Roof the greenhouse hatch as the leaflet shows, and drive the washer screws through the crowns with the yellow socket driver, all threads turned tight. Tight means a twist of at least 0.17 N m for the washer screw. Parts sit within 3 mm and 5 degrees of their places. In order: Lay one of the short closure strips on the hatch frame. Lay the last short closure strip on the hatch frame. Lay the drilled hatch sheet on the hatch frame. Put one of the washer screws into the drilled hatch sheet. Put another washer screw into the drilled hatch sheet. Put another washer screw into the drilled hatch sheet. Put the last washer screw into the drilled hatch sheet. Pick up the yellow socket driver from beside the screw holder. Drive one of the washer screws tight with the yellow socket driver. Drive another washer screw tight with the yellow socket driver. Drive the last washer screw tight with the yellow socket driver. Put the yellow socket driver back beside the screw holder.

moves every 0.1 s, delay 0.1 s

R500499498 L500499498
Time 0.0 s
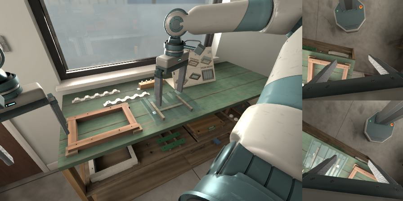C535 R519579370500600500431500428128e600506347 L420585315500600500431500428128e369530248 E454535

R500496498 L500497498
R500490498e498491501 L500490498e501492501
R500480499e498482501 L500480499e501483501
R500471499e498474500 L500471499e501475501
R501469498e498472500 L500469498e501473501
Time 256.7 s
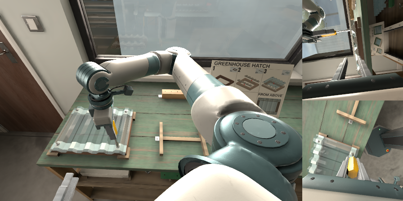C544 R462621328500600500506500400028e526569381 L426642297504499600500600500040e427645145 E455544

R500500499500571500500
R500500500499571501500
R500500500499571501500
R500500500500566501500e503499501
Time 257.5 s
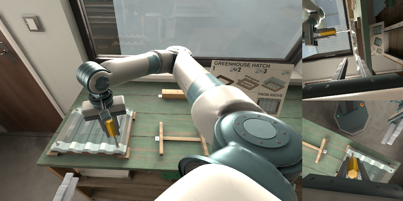C544 R462620328500600500403500475028e526567382 L426642297504500600500600500040e427645144 E455544

R501498499501435500500
R501498499501430500500
R500499499501429500500
R500499499501429500500
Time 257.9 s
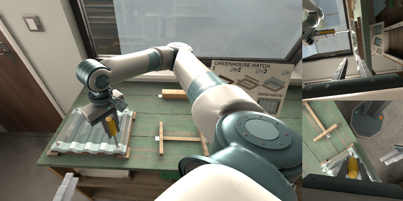C544 R462619328500600500440500420028e526565382 L426642297504499600500600500040e427645144 E455544

R500499499500429500500
R501499499501429500500
R501499499501429500500
R501499499501430500500
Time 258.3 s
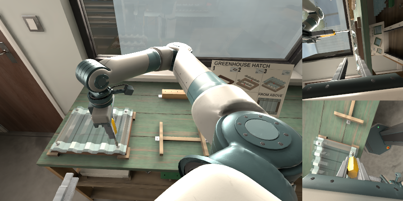C544 R462619328500600500520500402028e526565382 L426642297504500600500600500040e427645145 E455544

R501499499500430500500
R501499499500429500500e502496501
R501499499500429500500
R501499499501429500500
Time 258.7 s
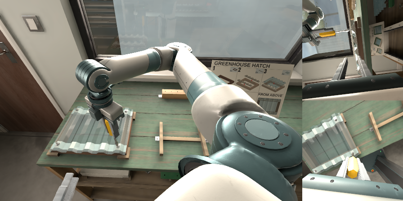C544 R462619328500600500586500449028e526565382 L426642297504500600500600500040e427645145 E455544

R501499499501429501500
R501499499500429501500
R501499499500429500500
R501499499500429500500
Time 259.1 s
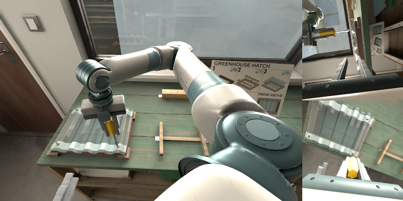C544 R462619328500600500595500530028e526564382 L426642297504499600500600500040e427645145 E455544

R501499500501429500500
R501499500500433500500
R501503500500453500500
R501506499500475500500
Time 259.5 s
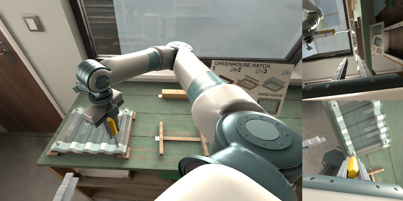C544 R462619328500600500542500591028e526564382 L426642297504500600500600500040e427645145 E455544

R500506499
R500503499
hold
hold
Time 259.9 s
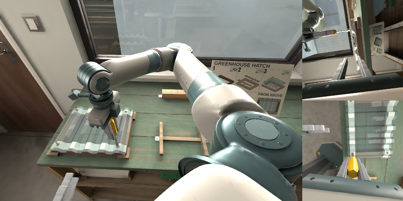C544 R462621328500600500521500598028e526566382 L426642297504500600500600500040e427645145 E455544

R500500499500523501500
R500500499500546501500
R500500499500565501500
R500500499500570500500e501500501
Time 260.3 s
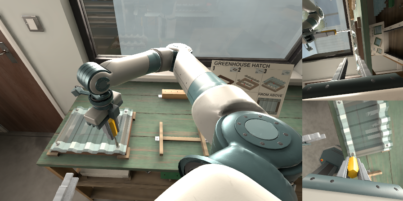C544 R462621328500600500542500591028e526566382 L426642297504499600500600500040e427645145 E455544

R500500499500571500500
R500500499500571500500
R500500499500571501500
R500500499500571501500
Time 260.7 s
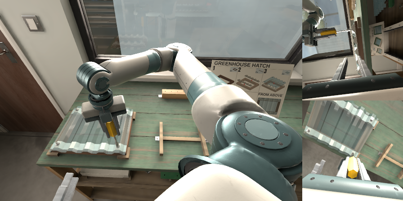C544 R462620328500600500595500530028e526566382 L426642297504500600500600500040e427645145 E455544

R500500499500571501500
R500500499500571500500
R500500499500570500500
R500500499499570500500
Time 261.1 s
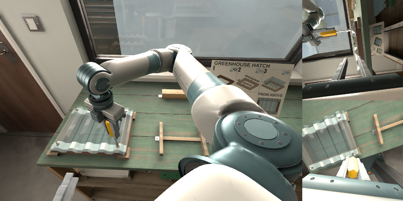C544 R462621328500600500581500441028e526567382 L426642297504500600500600500040e427645145 E455544

R500500500499571501500
R500500500499571501500
R500500499500571501500
R500500499500571500500e500501500
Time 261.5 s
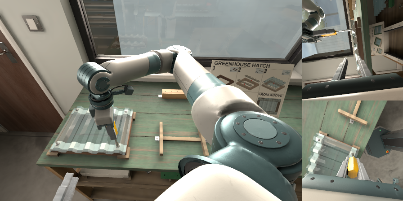C544 R462621328500600500510500401028e526568382 L426642297504500600500600500040e427645145 E455544

R500500499500571500500
R500500500499571500500
R500500500500571501500
R500500500500566501500
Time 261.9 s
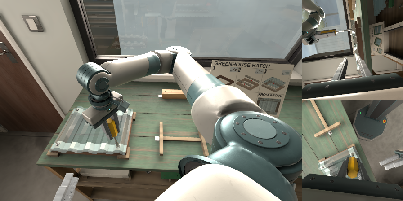C544 R462621328500600500441500419028e526569382 L426642297504499600500600501040e427645145 E455544

R500496499500540501500
R500492499500507501500
R500492499500471501500
R500494499500448501500
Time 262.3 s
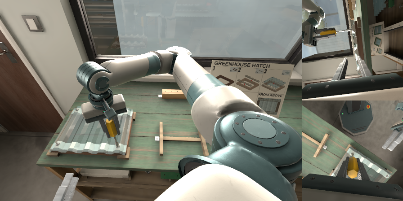C544 R462620328500600500409500458028e526569381 L426642297504500600500600500040e427645144 E455544

R501498499501435500500
R501499499501430500500
R500499499501429500500
R500499498501429500500
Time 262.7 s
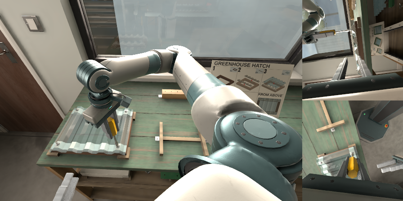C544 R462619328499600500462500407028e526568382 L426642297504499600500600500040e427645144 E455544

R501499498501429500500
R501499499501429500500e499495500
R501499499500429500500
R501498499500430500500
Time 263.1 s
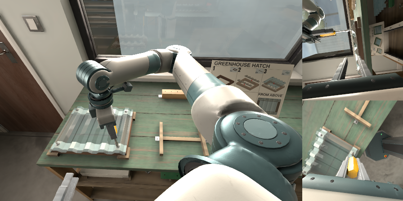C544 R462619328500600500544500410028e526568382 L426642297504499600500600500040e427645144 E455544

R501498499500430500500
R501499500501429500500
R501499500501429500500
R501499499501429500500
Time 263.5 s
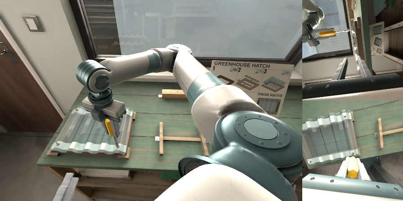C544 R462619328500600500592500462028e526567382 L426642297504500600500600500040e427645144 E455544

R501499499500429501500
R501499499500429501500
R501499500500429500500
R501499500501429500500
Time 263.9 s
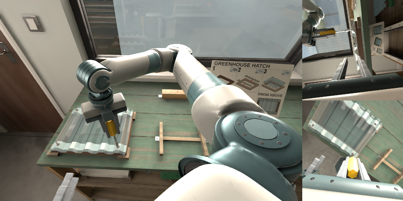C544 R462619328500600500585501553028e526567382 L426642297504499600500600500040e427645144 E455544

R501499500501429500500
R500499499500433500500
R501503499500453500500
R501506499500475500500
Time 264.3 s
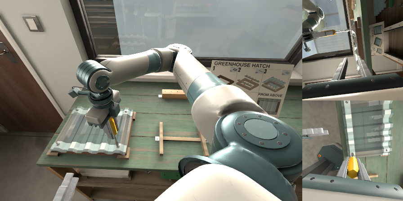C544 R462619328500600500520500598028e526567382 L426642297504499600500600500040e427645144 E455544

R501507499
hold
hold
hold
R500500499500523500500
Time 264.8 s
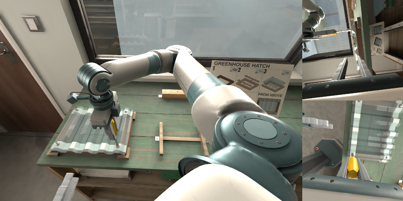C544 R462621328500600500507500600028e526568382 L426642297504499600500600501040e427645145 E455544

R500500499500547500500
R500500499500565501500e502500501
R500500499500570501500
R500500499500571501500
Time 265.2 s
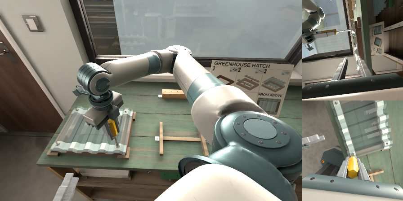C544 R462621328500600500556500583028e526568382 L426642297504500600500600500040e427645145 E455544

R500500499500571500500
R500500499499571500500
R500500499500571500500
R500500499500571501500
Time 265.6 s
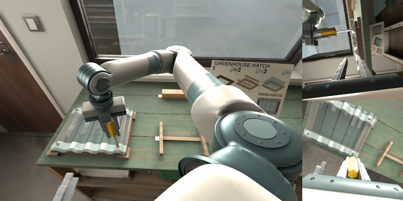C544 R462621328500600500599500514028e526568382 L426642297504500600500600500040e427645145 E455544

R500500499500571501500
R500500499500571500500
R499500499499571500500
R499500499499571500500
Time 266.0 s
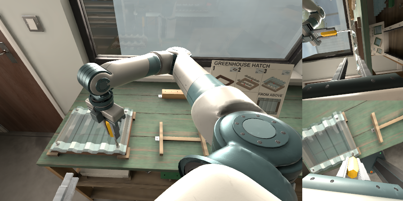C544 R462621328500600500577500436028e526569381 L426642297504499600500600500040e427645145 E455544

R500500499500571501500
R500500499500570501500
R500500500500570501500
R500500500499571501500
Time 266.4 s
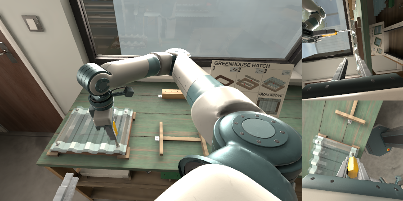C544 R462621328500600500504500400028e525571381 L426642297504499600500600500040e427645145 E455544

R500500500499571501500e503500500
R500500500500571501500
R500500499500566500500
R500496499500540500500e502489503
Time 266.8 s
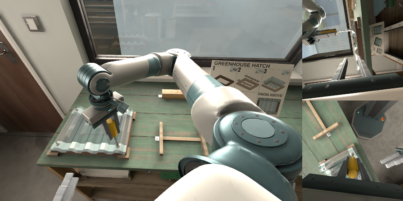C544 R462621328500600500429500430028e526571381 L426642297504499600500600500040e427645145 E455544

R500492499500507501500e502483503
R500492499500471501500e502482503
R500494499500448501500
R501497499501435500500
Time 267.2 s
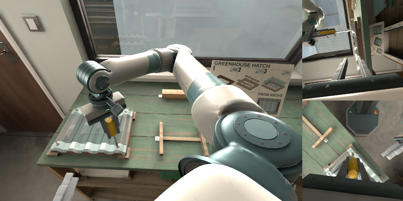C544 R462620328500600500425500434028e526567382 L426642297504499600500600501040e427645145 E455544

R501498499501431500500
R501499499501429500500
R501499499500429500500
R501499499500429500500
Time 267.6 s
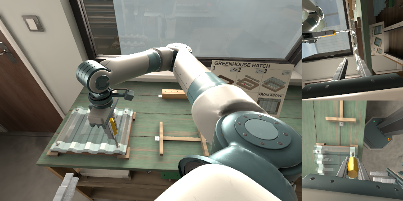C544 R462619328500600500497500400028e526566382 L426642297504500600500600500040e427645144 E455544

R501499499501429500500
R501499499501429500500
R501499499501429500500
R500499499500430500500
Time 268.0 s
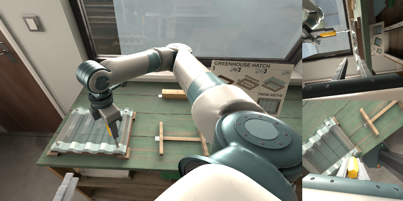C544 R462619328500600500572500431028e526566382 L426642297504500600500600500040e427645144 E455544

R500499499500430500500e501496501
R501499499500429500500
R501499499501429501500
R501499499500429501500
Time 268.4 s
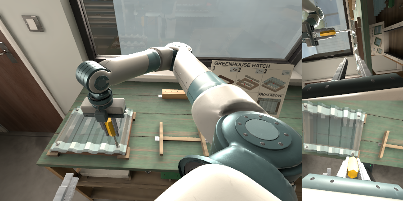C544 R462620328500600500600500507028e526565382 L426642297504499600500600501040e427645144 E455544

R501499499500429501500
R501499500500429500500
R501499500501429500500
R501499500501429500500
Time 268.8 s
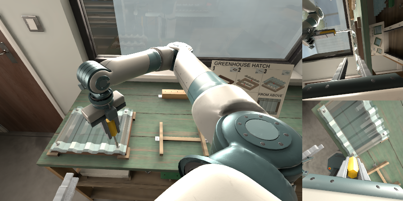C544 R462620328500600500561500579028e526565382 L426642297504500600500600500040e427645144 E455544

R500499499500433500500
R500503499500452500500
R500506499
R501506499
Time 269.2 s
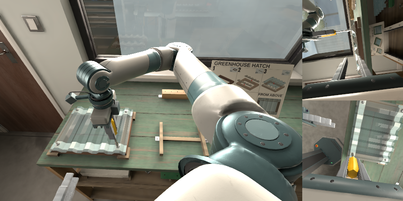C544 R462620328500600500496500600028e526565382 L426642297504499600500600500040e427645145 E455544

hold
hold
hold
R500500499500523501500
R500500499500546501500
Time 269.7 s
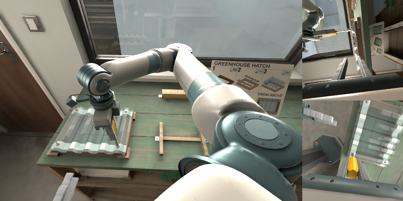C544 R462621328500600500493500600028e526566382 L426642297504500600500600500040e427645145 E455544

R500500499500564501500
R500500499500569500500e501501501
R500500499500571500500
R500500499500571500500
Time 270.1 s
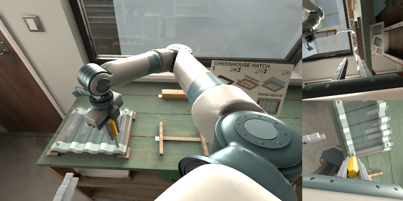C544 R462621328500600500552500586028e526567382 L426642297504500600500600500040e427645145 E455544

R500500499500571501500
R500500499500571501500
R500500499500571501500
R500500499499571500500
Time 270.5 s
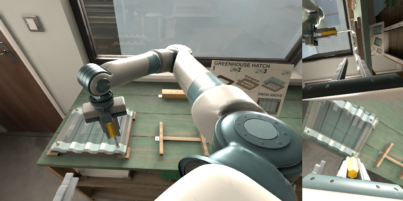C544 R462621328500600500598500519028e526567382 L426642297504499600500600500040e427645145 E455544

R499500499499571500500
R499500499499571500500
R500500499500571500500
R500500499500571501500e501500500
